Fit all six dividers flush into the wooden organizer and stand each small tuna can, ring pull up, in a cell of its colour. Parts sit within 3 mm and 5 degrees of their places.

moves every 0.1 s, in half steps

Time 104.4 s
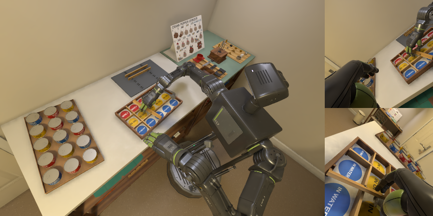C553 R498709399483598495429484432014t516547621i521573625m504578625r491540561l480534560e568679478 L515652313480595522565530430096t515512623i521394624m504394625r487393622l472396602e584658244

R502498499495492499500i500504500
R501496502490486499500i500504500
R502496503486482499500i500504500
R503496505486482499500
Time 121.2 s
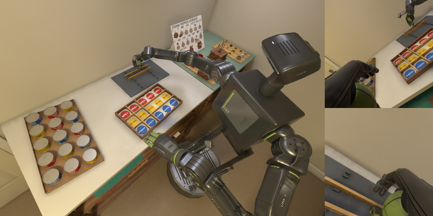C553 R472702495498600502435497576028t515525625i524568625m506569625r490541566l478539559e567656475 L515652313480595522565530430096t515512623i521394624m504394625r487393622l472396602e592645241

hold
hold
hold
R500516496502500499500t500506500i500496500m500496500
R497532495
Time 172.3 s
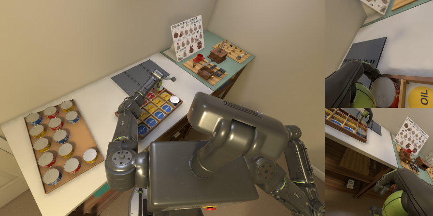C553 R632679351495600505455493589029t515525624i524568625m506569625r490540566l478539559e657660259 L514702448500600500495500400061t515494624i524418625m506419625r490457556l478458551e477653355

Lt500503500i500497500m500497500
Lt500505500i500495500m500495500
Lt500511500i500487500m500485500r500502504l501502503
Lt500507500i499487500m500488500l500501503
Lt500502500m500490500r500502507l500501504
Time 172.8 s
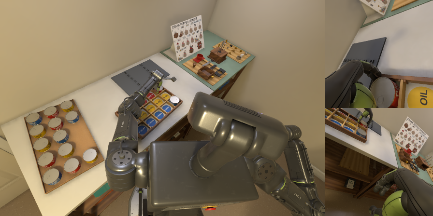C553 R632679351495600505455493589029t515525624i524568625m506569625r490540566l478539559e657660259 L514702448500600500495500400083t515504624i524406625m506407625r490458559l478459553e477653355

L496496498i500498500m500495500r500500504l500501502
L498480497i500501500r500500504l501502504e493488504
L497464495m500499500r500500502
L484454477500502500500m500502500r500500502l501501503
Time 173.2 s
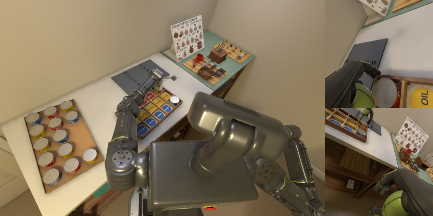C553 R632679351495600505455493589029t515525624i524568625m506569625r490540566l478539559e657660259 L514698448500600500495500400084t515502625i524404625m506402625r490459564l479461557e475652356

L465458451500504500500r500500502
L444472424500506500500l500500502
L433488405499508498500r500501501
L428498396499510498500
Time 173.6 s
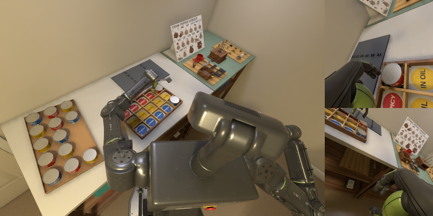C553 R632679351495600505455493589029t515525624i524568625m506569625r490540566l478539559e657660259 L504693434500600501491501400082t515502625i524404625m506404625r490459566l479461559e455657348

L429498393499510498500e391516431
L430498395497510499500
L429500393497510499500
L429500393498510501500
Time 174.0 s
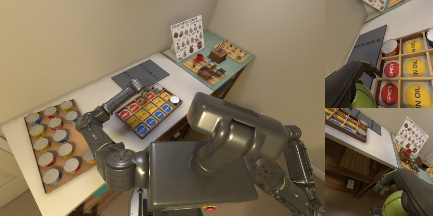C553 R632679351495600505455493589029t515525624i524568625m506569625r490540566l478539559e657660259 L489693411500600501484501401082t515502625i524404625m506405625r490460566l479461560e433660332

L429498393498510501500
L429498393497510499500
L429498393497510499500
L427498394497510499500
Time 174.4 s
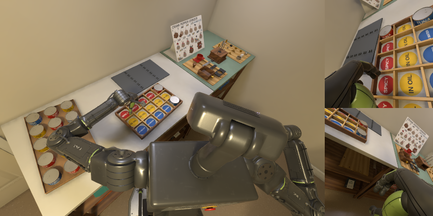C553 R632679351495600505455493589029t515525624i524568625m506569625r490540566l478539559e657660259 L474693389500600501477501403082t515502625i524404625m506405625r490460566l479461560e415654311

L429498393499510498500
L430500395499510498500
L430500395498510501500
L431498397498510501500
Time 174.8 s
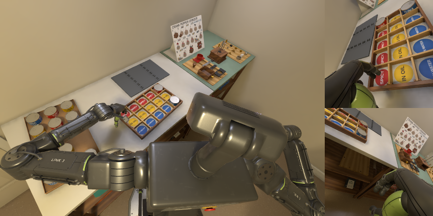C553 R632679351495600505455493589029t515525624i524568625m506569625r490540566l478539559e657660259 L459693367500600501470500405082t515502625i524404625m506405625r490460566l479461560e404633285

L431498397497510499500e505352398
L433500396497510499500e525354412
L435500399499510498500e541362435
L447500417499508498500e541388463
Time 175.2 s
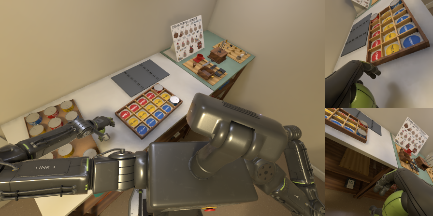C553 R632679351495600505455493589029t515525624i524568625m506569625r490540566l478539559e657660259 L444693344500600500463500407082t515502625i524404625m506405625r490460566l479461560e409602266

L456496440500506500500e531440466
L462498450e521488444
L461502449497504499500e518518423
L458506439497508499500e522532414
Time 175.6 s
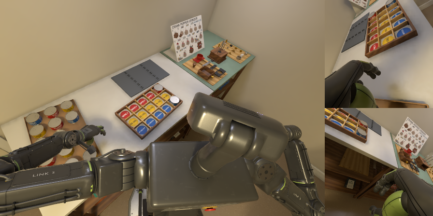C553 R632679351495600505455493589029t515525624i524568625m506569625r490540566l478539559e657660259 L435693332500600500461500408082t515502625i524404625m506405625r490460566l479461560e414596254

L458510434499508498500
L466512446500506500500
L477514465500506500500
L489508485
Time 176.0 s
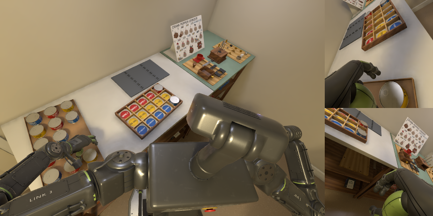C553 R632679350495600505455493589029t515525624i524568625m506569625r490540566l478539559e657660259 L428695320500600501457501410082t515502625i524404625m506405625r490460566l479461560e419603240

hold
hold
L501500502
L503502501t500496500i500505500m500505500
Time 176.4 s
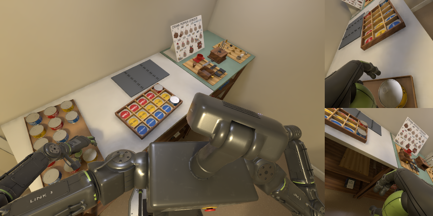C553 R632679351495600505455493589029t515525624i524568625m506569625r490540566l478539559e657660259 L428696320500600500456500410082t515502625i524404625m506405625r490460566l479461560e419603240

L503516498
L506530499t500496500i500505500m500505500
L504536500t500496500i500505500m500505500
L501530502t500496500i500505500m500505500
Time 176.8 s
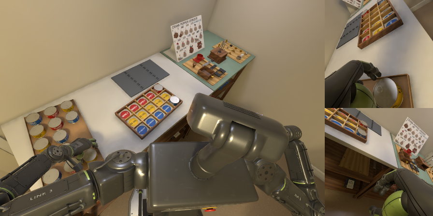C553 R632679351495600505455493589029t515525624i524568625m506569625r490540566l478539559e657660259 L429701319500600500456500410072t515497625i523411625m506411625r490460566l479461560e417605242

L499518503t500496500i500505500m500505500
Lt500496500i500505500m500505500
Lt500496500i500505500m500505500
Lt500496500i501500500m500505500
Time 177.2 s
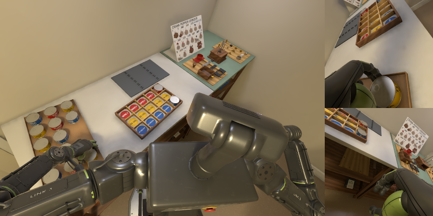C553 R632679351495600505455493589029t515525624i524568625m506569625r490540566l478539559e657660259 L428704319500600500456500410062t515493625i524416625m506417625r490460566l479461560e416606243

Lt501500500i500501500m500501500
Lt501493500i500503500m500503499r500500499l500500499
Lt501486500i499507500m500506499r500500497l501500497
Lt501481499i499509500m500508499
Lr500500497l501499497
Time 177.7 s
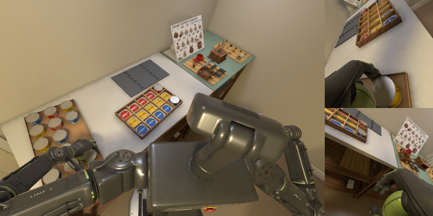C553 R632679351495600505455493589029t515525624i524568625m506569625r490540566l478539559e657660259 L428704319500600500456500410060t515492625i524417626m506418625r490460563l479461557e416606243

Lt500482498i499510499m500509498r500500497l501499497
hold
Lr500500497l500500498
L500500504r500500497l500500498
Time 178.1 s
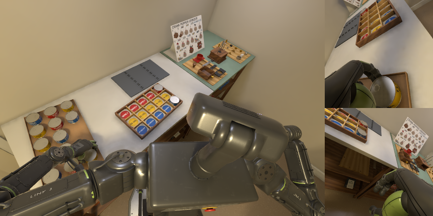C553 R632679351495600505455493589029t515525624i524568625m506569625r490540566l478539559e657660259 L428704319500600500456500410059t515492624i524417625m506418625r490460560l479460554e416606243

L501500506
Lm500508499r500499498l500499498
hold
hold
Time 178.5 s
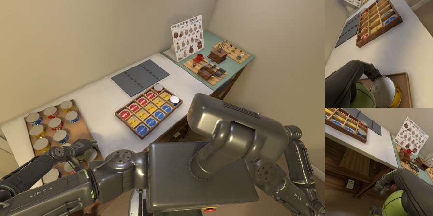C553 R632679351495600505455493589029t515525624i524568625m506569625r490540566l478539559e657660259 L429704319500600500456500410059t515492624i524418625m506419625r490459558l479460552e416606243

L502484503r499499499l500499499
L505468509
L516452521
L530440536t502481498r500499499
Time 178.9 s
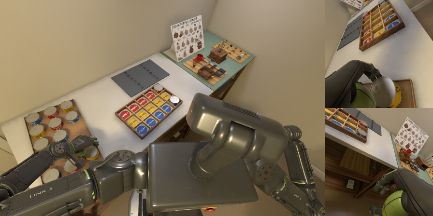C553 R632679351495600505455493589029t515525624i524568625m506569625r490540566l478539559e657660259 L431696322500600500456500410059t515492624i524417625m506418625r490458557l478459551e417603243

L545436557498498501500
L559442574
L564466579500498500500
L561488573e472498579
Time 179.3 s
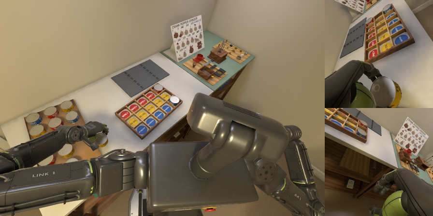C553 R632679351495600505455493589029t515525624i524568625m506569625r490540566l478539559e657659260 L443687337499600499457499410059t515492624i524417625m506418625r490458556l478459551e414593257

L564498574501496497500e459560561
L570498584502496499500e449612560
L574498596503494501500
L578498598503494501500
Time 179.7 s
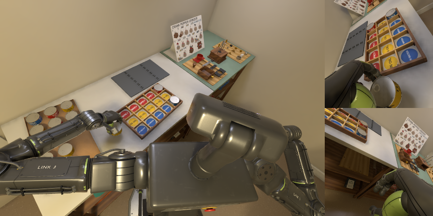C553 R632679351495600505455493589029t515525624i524568625m506569625r490540566l478539559e657660259 L459687355500600499459499409059t515492624i524417625m506418625r490458556l478459551e405614272

L580496599503494501500
L582498598502494499500t500482498r500499499
L584498597e549632633
L586500596500498500500
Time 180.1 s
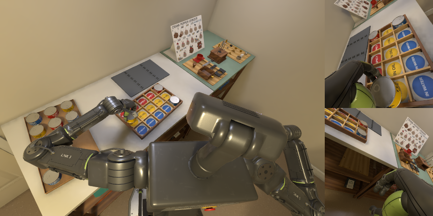C553 R632679351495600505455493589029t515525624i524568625m506569625r490540566l478539559e657660259 L476686376501600500462500408059t515492624i524417625m506418625r490457556l478459551e409648299

L585500594501498502500
L584500593501496502500
L584498593
L584500593502498499500
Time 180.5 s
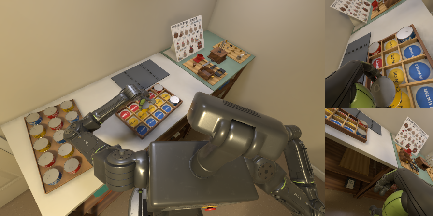C553 R632679351495600505455493589029t515525624i524568625m506569625r490540566l478539559e657659259 L494687396500600499464499407059t515492624i524417625m506418625r490457556l478459551e426661324

L582500594502498499500
L580500590
L581500592502496499500
L579502593
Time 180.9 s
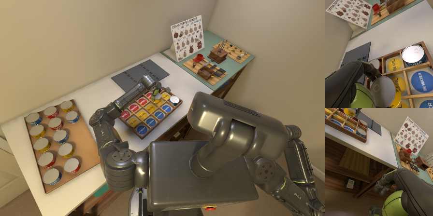C553 R632679351495600505455493589029t515525624i524568625m506569625r490540566l478539559e657659259 L512687417500600499467499406059t515492624i524417625m506418625r490457556l478459551e447661342

L577502589503498501500
L569506580503498501500
L556512565
L539514547502498499500
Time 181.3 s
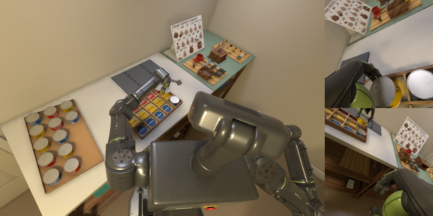C553 R632679351495600505455493589029t515525624i524568625m506569625r490540566l478539559e657659259 L526689433500600499468499405059t515492624i524417625m506418625r490457556l478459551e467656353

L522510531
L508504514
hold
hold
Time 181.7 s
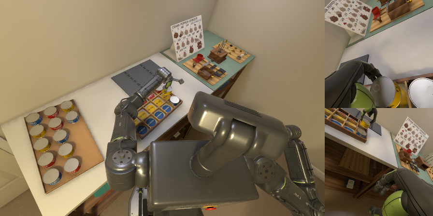C553 R632679351495600505455493589029t515525624i524568625m506569625r490540566l478539559e657659259 L528690436500600499469499405059t515492624i524417625m506418625r490457556l478459551e473655354

hold
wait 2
L497498495
hold
hold
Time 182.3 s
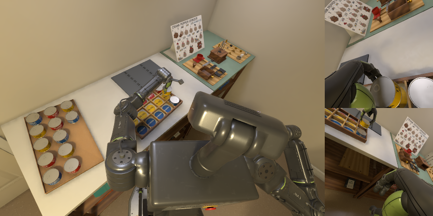C553 R632679351495600505455493589029t515525624i524568625m506569625r490540566l478539559e657659259 L528690435500600500469500405059t515492624i524417625m506418625r490457556l478459551e472655354

L498496497
hold
hold
L498520497
L498540497
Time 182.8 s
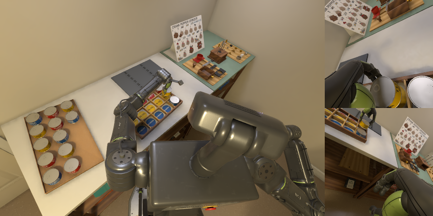C553 R632679351495600505455493589029t515525624i524568625m506569625r490540566l478539559e657659259 L528693435500600499469500405059t515492624i524417625m506418625r490457556l478459551e472656354

L498546497e501516495
L499536498e502510496
L498528497
L501518497
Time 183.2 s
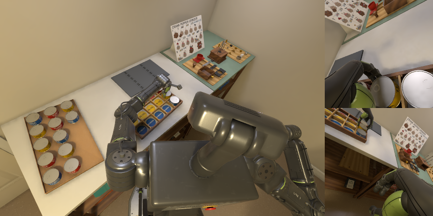C553 R632679351495600505455493589029t515525624i524568625m506569625r490540566l478539559e657660259 L528701435500600500469500405059t515492624i524417625m506418625r490457556l478459551e473659352

L497510499t502482499
L497500499
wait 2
Lt500491500i500504500m500504499
Lt499500500i500499500m500499500
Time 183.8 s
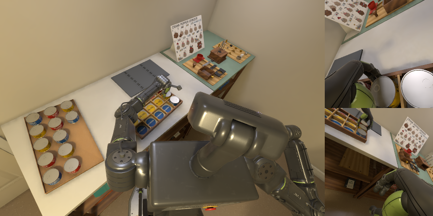C553 R632679351495600505455493589029t515525624i524568625m506569625r490540566l478539559e657660259 L528702435500600500469500405060t515493624i524417625m506418625r490457556l478459551e473660352

Lt500502500i500498500m500498500
Lt500504500i500496500m500496500
Lt500509500i500489500m500488500r500501502l500501502
Lt500510500i500486500m500488500r500503503l501503503
Lt500505500i500487499r500502506l500502505
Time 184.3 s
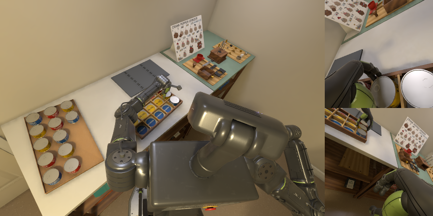C553 R632679351495600505455493589029t515525624i524568625m506569625r490540566l478539559e657660259 L528702435500600500469500405078t515502624i524406626m507411625r490458557l478460553e473660352

Li500497500m500491500r500501504l500501503
L499490498i500502500m500493500l500500502
L499470498t500499500r500500502l501500502
L482456492m500499500
